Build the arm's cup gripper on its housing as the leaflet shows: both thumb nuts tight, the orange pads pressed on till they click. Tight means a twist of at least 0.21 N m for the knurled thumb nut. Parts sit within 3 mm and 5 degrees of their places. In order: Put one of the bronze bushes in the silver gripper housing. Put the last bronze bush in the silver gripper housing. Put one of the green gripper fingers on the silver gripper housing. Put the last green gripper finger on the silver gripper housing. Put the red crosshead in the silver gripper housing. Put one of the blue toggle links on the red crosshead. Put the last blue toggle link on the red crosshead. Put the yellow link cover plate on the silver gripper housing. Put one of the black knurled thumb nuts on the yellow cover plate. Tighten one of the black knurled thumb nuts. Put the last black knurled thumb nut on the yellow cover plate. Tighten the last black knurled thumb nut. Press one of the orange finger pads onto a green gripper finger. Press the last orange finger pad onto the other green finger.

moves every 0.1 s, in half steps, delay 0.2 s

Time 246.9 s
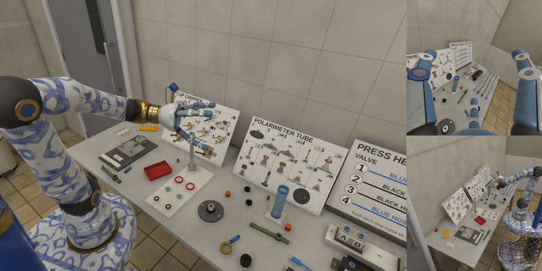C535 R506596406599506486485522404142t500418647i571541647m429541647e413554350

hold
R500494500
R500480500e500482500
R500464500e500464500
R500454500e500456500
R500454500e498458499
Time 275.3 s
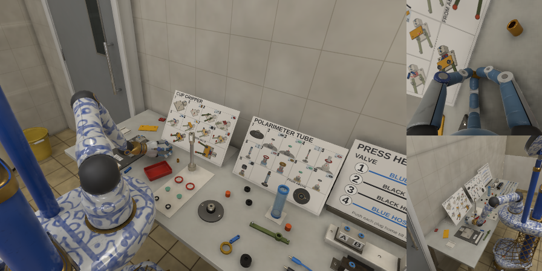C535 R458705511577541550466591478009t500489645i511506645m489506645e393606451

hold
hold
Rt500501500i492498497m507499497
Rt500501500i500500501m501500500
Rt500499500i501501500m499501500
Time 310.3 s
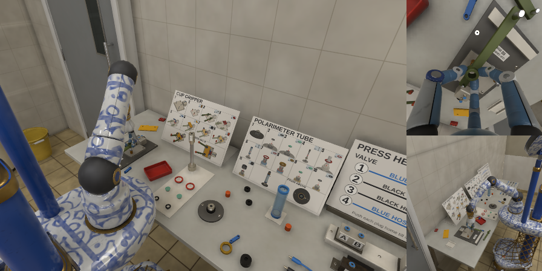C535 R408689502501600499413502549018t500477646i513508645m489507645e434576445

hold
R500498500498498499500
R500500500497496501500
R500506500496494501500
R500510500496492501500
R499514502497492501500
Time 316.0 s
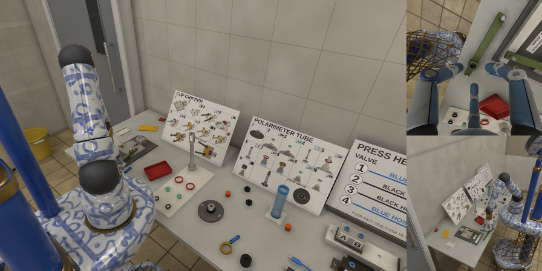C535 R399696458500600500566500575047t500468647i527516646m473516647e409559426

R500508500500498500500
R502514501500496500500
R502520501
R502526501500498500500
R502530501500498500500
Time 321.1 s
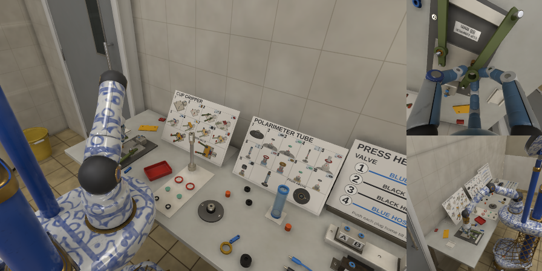C535 R392689514502600499430502571019t500478646i513509644m488508644e422586452

R500512500496494505500t500524487m503484494
R500518500496494505500
R499522502497496503500
R500522500
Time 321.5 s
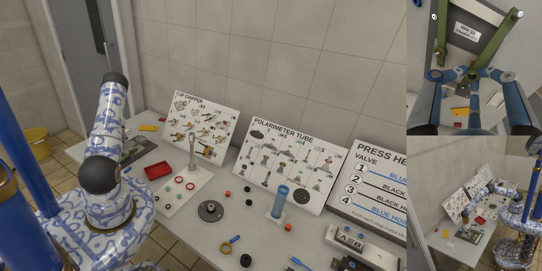C535 R392692514500600496427503568019t500478646i513509644m488508644e424590453

R500522500
R500518500
R500514500
R500510500
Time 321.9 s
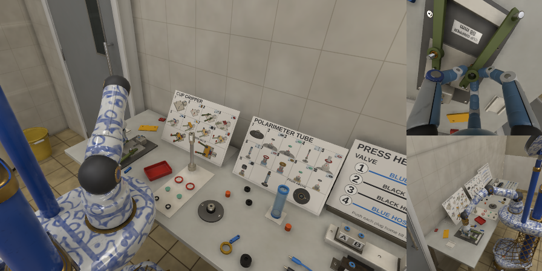C535 R392696514499600495426503568019t500477646i512509644m488508644e423593455

hold
hold
hold
R500512500t500513495i495493497m503495498
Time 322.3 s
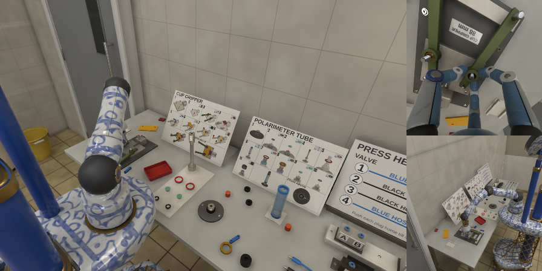C535 R392698514499600495426503568019t500477646i512509644m488508644e423594455

R500522500t500499500i499500500m501500500
R500516500i501500500m499500500
Rt500498500i502500500m498500500
Rt500499500i502500500m498500500
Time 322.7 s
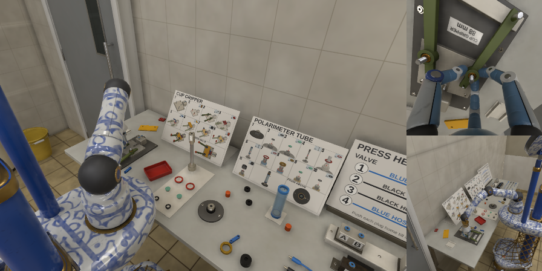C535 R392701514499600495426503568021t500476646i513510644m488509644e423596456

Rt500498500i503501500m497501500
Rt500492500i512505501m488506501
Rt500490500i515506502m487507502
Rt500490500i511505502m489505502
Rt500497500i505502501m492504502
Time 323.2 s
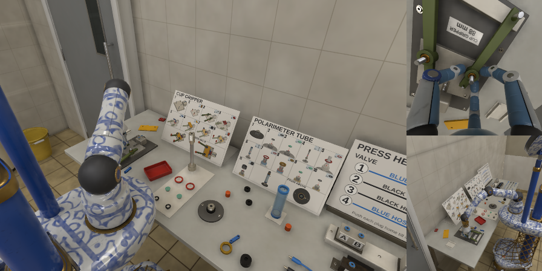C535 R392701514499600495426503568033t500471646i519513645m481511644e423596456

R500496500t500503500m493503502
R500490500m493504502
R502478501m495502502
R501466503m500500501
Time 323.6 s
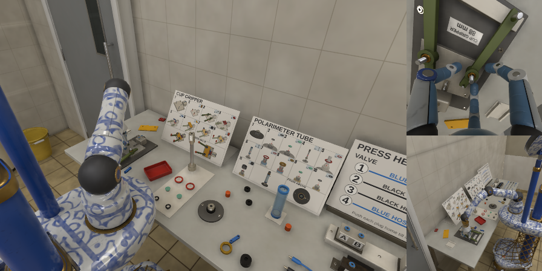C535 R392701514499600495426503568048t500466646i527516646m473516646e423595456

R503454503502502501500m502499500
R509446505506506502500e518464485
R528442510516514503500
R551442518528526506500
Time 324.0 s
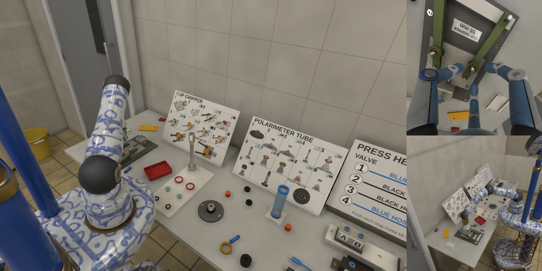C535 R392693515499600496427502568048t500468646i527516646m471516647e424591454

R577448523538536507500
R599458525542542506500
R614470525536544506500
R618480527526544505500
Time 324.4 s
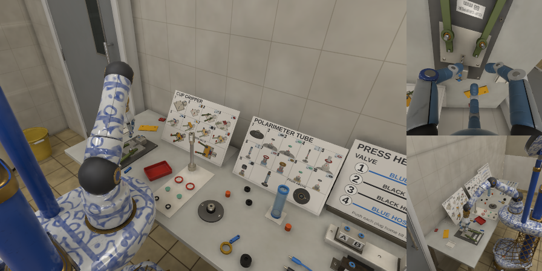C535 R405681520496598519443482580047t500468646i527516646m472516647e431577446

R610490526513538505500
R596494523502534505500
R572498519499524504500
R545500512499516504500
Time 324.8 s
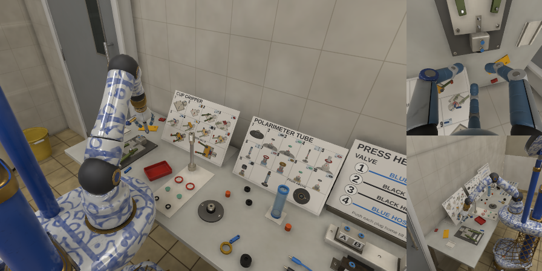C535 R429678526501594535470467589047t500468646i527516646m472516647e438569440

R521500505
hold
hold
hold
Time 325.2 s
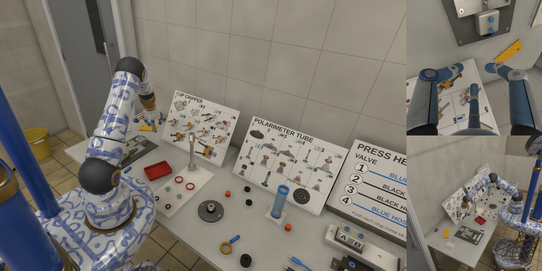C535 R438677528502594534480467592047t500468646i527516646m472516647e442571441

B500501500
B502507500
B504516500
B506525500
B509533500
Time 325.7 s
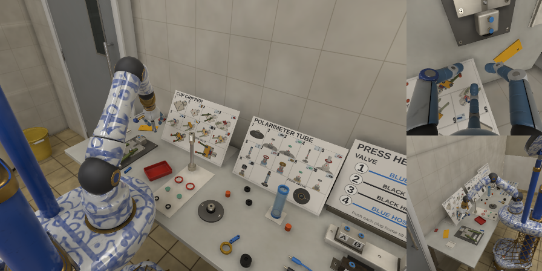C535 R437677529502594534480467592047t500468646i527516646m472516647e440571443

B511540500
B512546500
B513552500
B514555500
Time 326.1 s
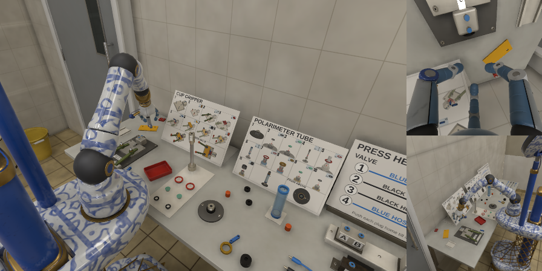C535 R427677542502594534480467592047t500468646i527516646m472516647e430571457

B515557500
B515557500
B515556500
B514553500
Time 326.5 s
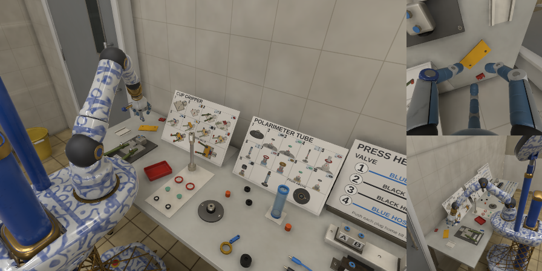C535 R414677559502594534480467592047t500468646i527516646m472516647e418571472

B513548500
B511542500
B509534500
B507526500
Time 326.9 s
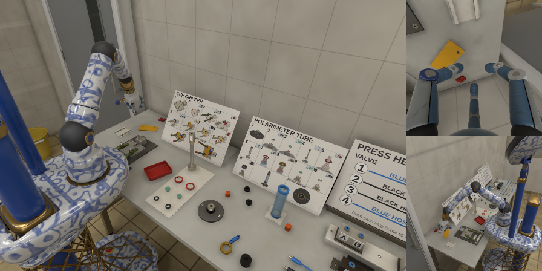C535 R399678578502594534480467592047t500468646i527516646m472516647e404571490

B505518500
B502509500
hold
hold
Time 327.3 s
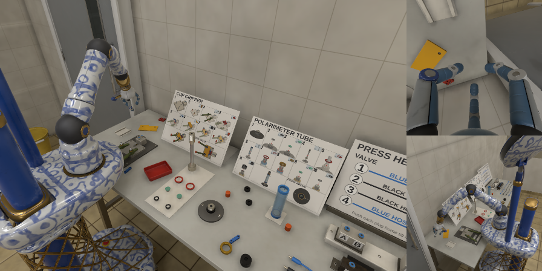C535 R392678587502594534480467592047t500468646i527516646m472516647e397571500

hold
hold
hold
R513500500501506503500t500501501m502499500
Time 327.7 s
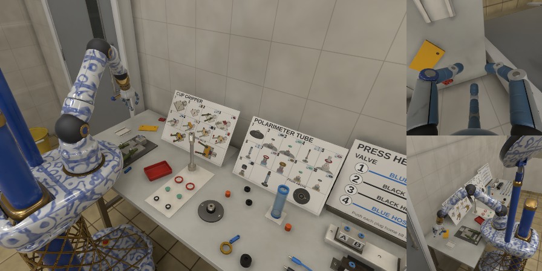C535 R392677588502594534480467592047t500468646i527516646m472516647e396571500

R527502501501512503500t500504501i497498501m505497500
R552506503502522505500t500505500
R573512509506532508500t500506500i496498500m505497500
R593520512508542507500t500506500i495497500m505497500
